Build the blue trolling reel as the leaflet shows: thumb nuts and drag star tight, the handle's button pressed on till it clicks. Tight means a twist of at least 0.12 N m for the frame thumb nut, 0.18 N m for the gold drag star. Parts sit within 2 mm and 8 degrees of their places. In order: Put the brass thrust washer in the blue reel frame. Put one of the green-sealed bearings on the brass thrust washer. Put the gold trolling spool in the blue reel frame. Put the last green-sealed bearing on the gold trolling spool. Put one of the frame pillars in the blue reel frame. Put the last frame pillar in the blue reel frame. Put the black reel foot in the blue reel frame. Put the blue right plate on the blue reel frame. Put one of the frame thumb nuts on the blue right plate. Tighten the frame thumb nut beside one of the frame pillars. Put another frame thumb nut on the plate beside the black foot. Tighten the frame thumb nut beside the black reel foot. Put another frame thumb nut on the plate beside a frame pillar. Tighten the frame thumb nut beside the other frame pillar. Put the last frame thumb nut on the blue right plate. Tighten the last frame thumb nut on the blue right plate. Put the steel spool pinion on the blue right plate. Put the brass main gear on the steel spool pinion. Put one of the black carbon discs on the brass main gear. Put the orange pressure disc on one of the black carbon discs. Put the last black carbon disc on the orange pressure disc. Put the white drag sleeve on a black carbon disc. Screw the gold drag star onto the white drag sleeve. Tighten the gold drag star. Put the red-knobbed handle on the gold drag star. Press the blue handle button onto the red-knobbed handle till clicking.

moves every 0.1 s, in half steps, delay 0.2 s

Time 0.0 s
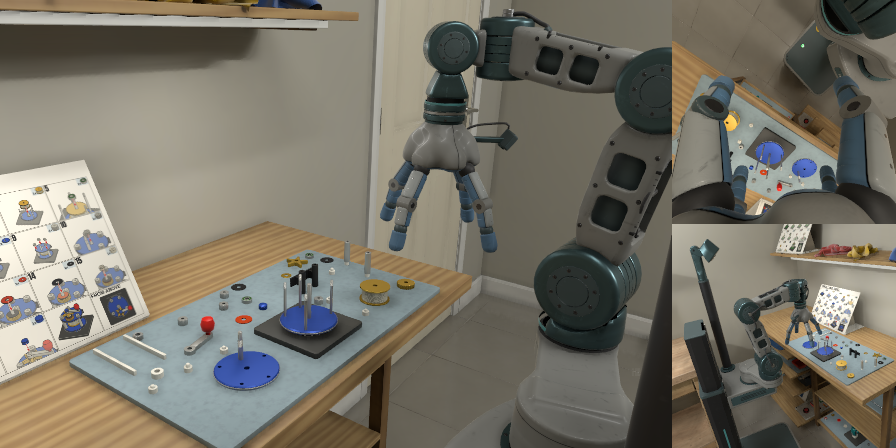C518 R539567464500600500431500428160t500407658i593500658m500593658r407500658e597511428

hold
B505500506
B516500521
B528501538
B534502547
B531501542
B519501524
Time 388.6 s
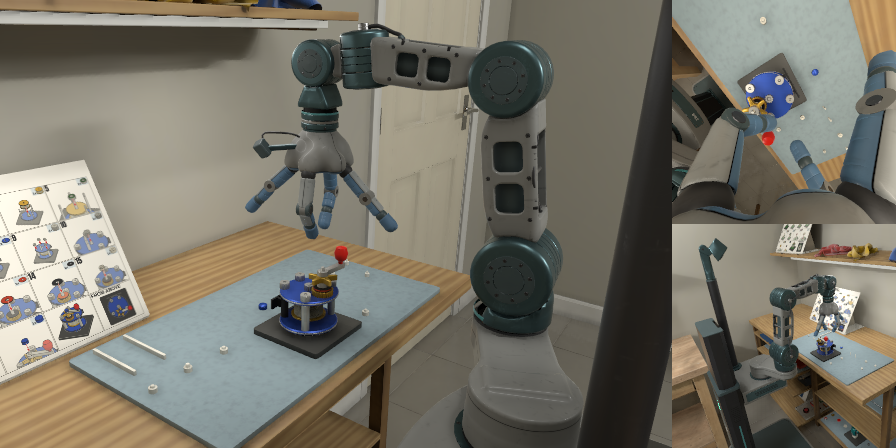C518 R492576486500600499529501596033t500474657i624500638m500525657r376500638e558511452

R430562528502444501500t500499501i501500499m500502501r499500499
R434570526502450501500t500504498i498500502m500494497r502500502
R442576522502456501500t500498501i501500499m500504502r500500499
R458576516502466501500t500499501
R473568510502480501500m500504502
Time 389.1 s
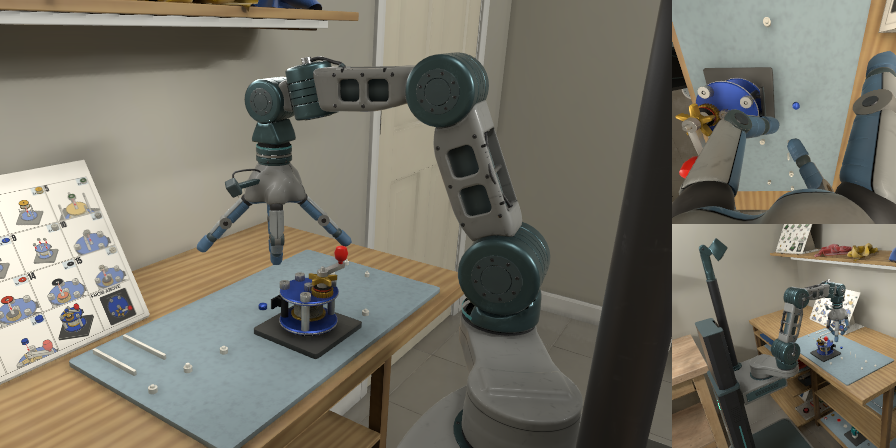C518 R474592493501600500480501598021t500479656i623500639m500519655r377500639e539516460

R489554505500490503500r499500499
R497538500r501500502
R500522500
Rr499500500
hold
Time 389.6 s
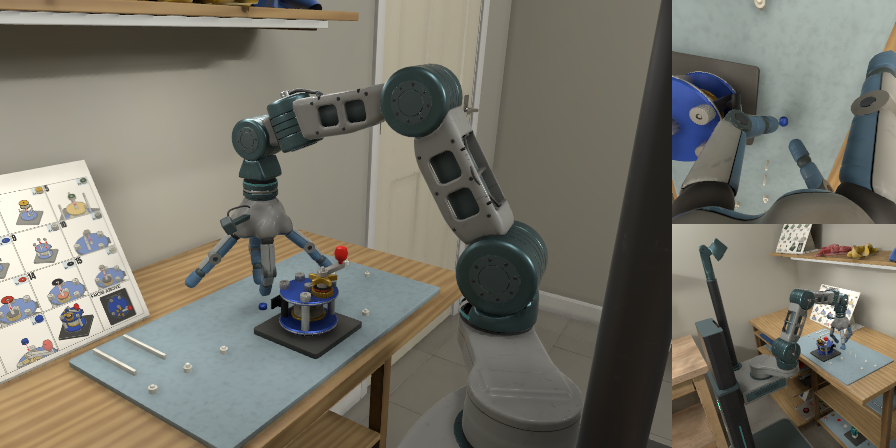C518 R469606494500600500467500594027t500477658i624500638m500523657r377500638e531520463

hold
hold
hold
R502518501
R503534502501500498500e495514506
R502536501
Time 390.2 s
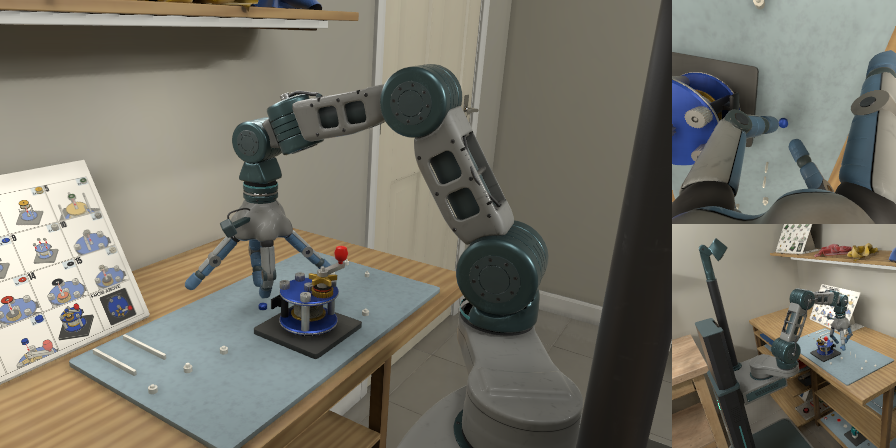C518 R469607494499600500467500594027t500477658i624500638m500523657r376500638e531520463

R500526500
R498514499
hold
hold
hold
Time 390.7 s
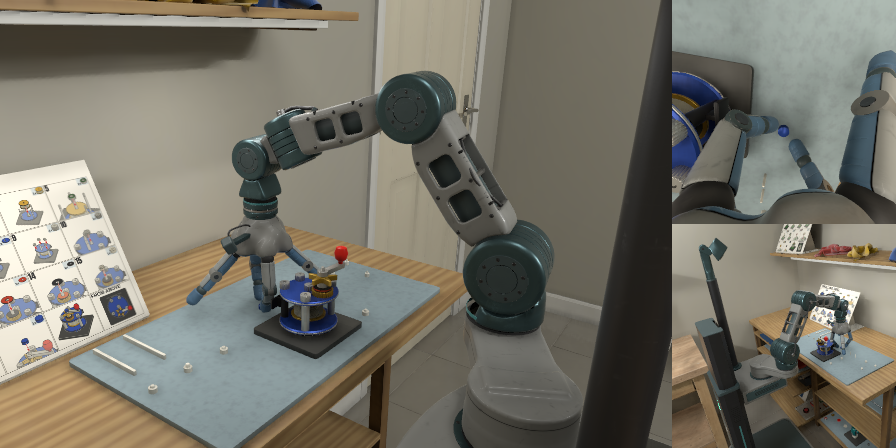C518 R469614495500600500467500594027t500477658i624500638m500523657r376500638e529523465

hold
Rt500505500m500495500
hold
Rt500506500
Rt500506500m500495500
Rt500506500m500495500
Rt500506500m500495500
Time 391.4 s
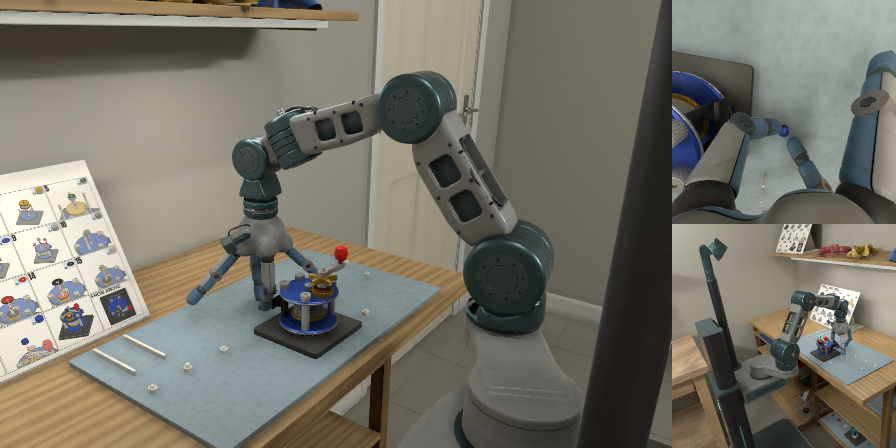C518 R469614495500600500467500594017t500483658i624500638m500518657r376500638e529522465

Rt500506500m500495500
Rt500506500m500495500
Rt500506500m500495500
Rt500500499m500495500
Rm500494500
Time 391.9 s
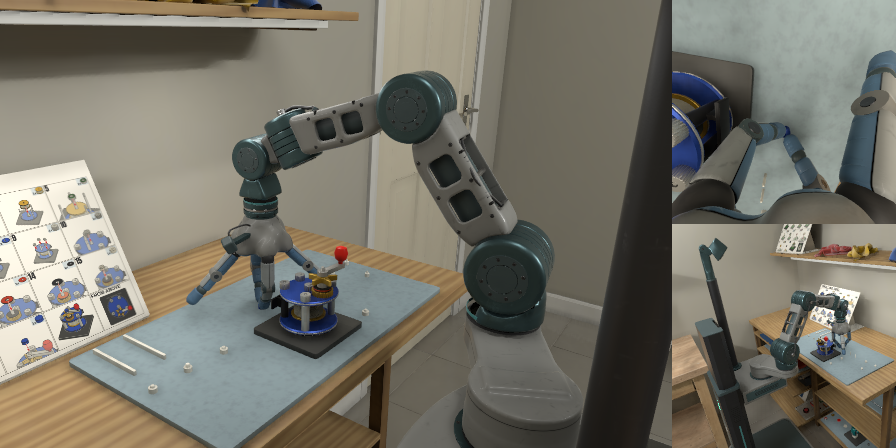C518 R469614494500600500467500594003t500490659i624500638m500512658r376500638e529522465

Rt500508496i499500501m500492495r501500501
Ri497500502m500492495r503500503
Ri496500503r504500504
Rt500507497i496500504m500492495r504500504
Rt500507496i494500505m500490494r504500503
Rt500508496i493500505m500489494r504500503
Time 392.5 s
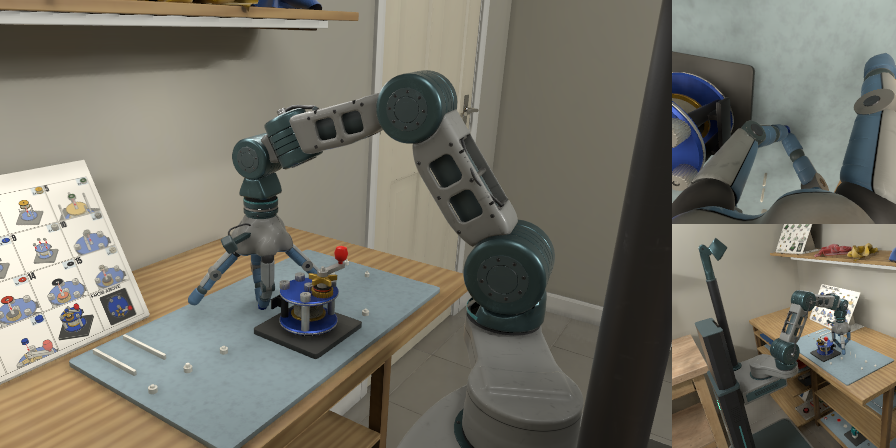C518 R469614494500600500467500594000t500494657i621500641m500509658r379500641e529522464

Rt500509495i494500505m500487493r504500503
R502498501i493500505m500486492r507500505
R502494501t500510494i493500505m500485491r507500505
R500488500t500511494i496500502m500483490r507500505
R500482500t500511493i496500502m500482489r507500505
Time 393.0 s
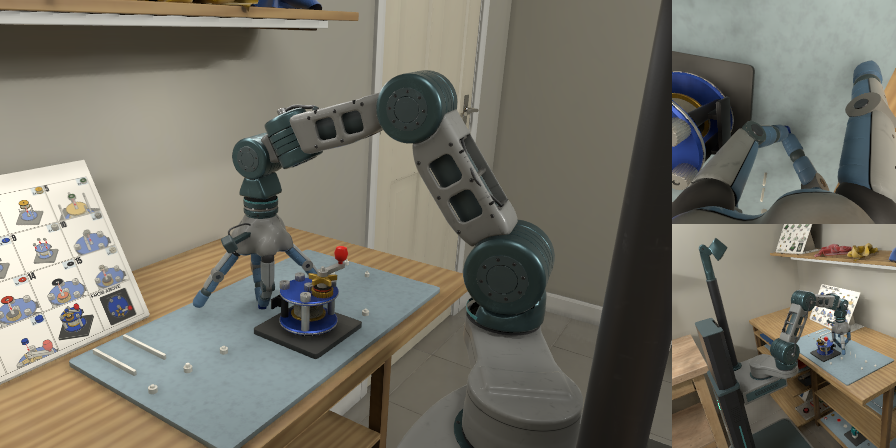C518 R469613495500600500467500594000t500494657i612500648m500510658r386500646e529522464

R501474498t500512493i496500503m500481488r507500504
R505464496t500513492i493500504m500480487
R511450488
R520438483i497500501m500479487r505500503
R530424472i497500502r506500503
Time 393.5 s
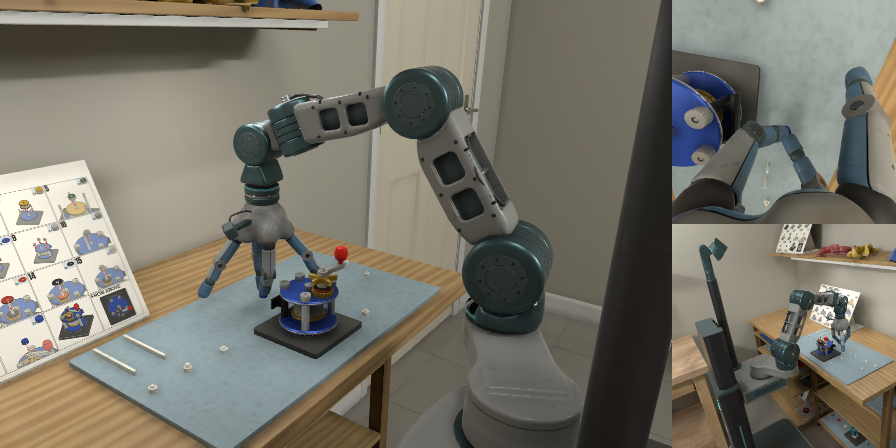C518 R470606494500600500467500594000t500495657i605500653m500510658r395500652e531521463

R538414466i496500502r506500503
R543410462
R544412460
R549420457
R555432451
